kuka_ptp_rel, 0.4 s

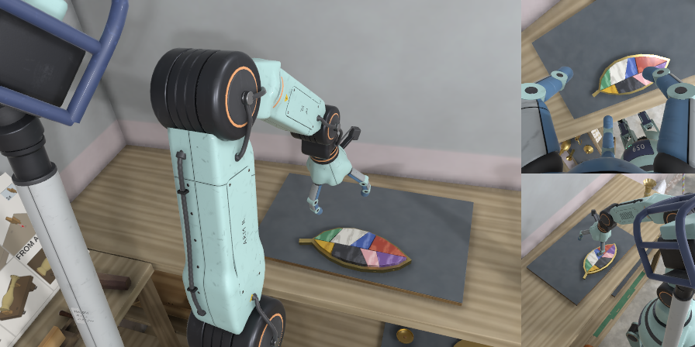R joints 15 -2 128 4 26 138, 396 -110 198, 33 -9 -94, -87 -41 -27, 110, tips 0 -63 146, 54 31 147, -54 31 147. Torso joints 272. Base. Camera -402 -207 900, 74 25 -62, 22 -97 -13

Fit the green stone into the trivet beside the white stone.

PTP_REL {A1 2.69, A2 -8.14, A3 4.16, A4 4.51, A5 -6.30, A6 -6.02}
GRIP(110.2)
